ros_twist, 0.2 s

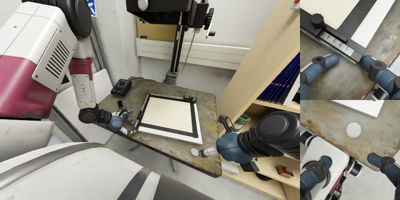R 376 -112 115, 17 25 -95, 58 -81 -11, 48, tips 0 -34 145, 23 102 129, 0 32 147, -23 99 132. L 400 251 27, 43 -54 -73, -77 -63 2, 29, tips 0 24 145, 23 -100 131, 0 -22 146, -23 -100 131. Camera 144 34 510, 69 30 -66, 40 -92 0

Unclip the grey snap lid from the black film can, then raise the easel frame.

right_twist: {linear: {x: 0.000, y: 0.000, z: 0.000}, angular: {x: 0.00, y: 0.00, z: 0.00}}
right_gripper: {position: 0.048}
right_thumb: {thumb_x: 0.000, thumb_y: 0.000, thumb_z: 0.000}
right_index: {index_x: 0.000, index_y: 0.000, index_z: 0.000}
right_middle: {middle_x: 0.000, middle_y: 0.000, middle_z: 0.000}
right_ring: {ring_x: 0.000, ring_y: 0.000, ring_z: 0.000}
left_twist: {linear: {x: 0.045, y: 0.011, z: 0.014}, angular: {x: 0.00, y: 0.00, z: 0.00}}
left_gripper: {position: 0.030}
left_thumb: {thumb_x: 0.000, thumb_y: 0.000, thumb_z: 0.000}
left_index: {index_x: 0.000, index_y: 0.000, index_z: 0.000}
left_middle: {middle_x: 0.000, middle_y: 0.000, middle_z: 0.000}
left_ring: {ring_x: 0.000, ring_y: 0.000, ring_z: 0.000}
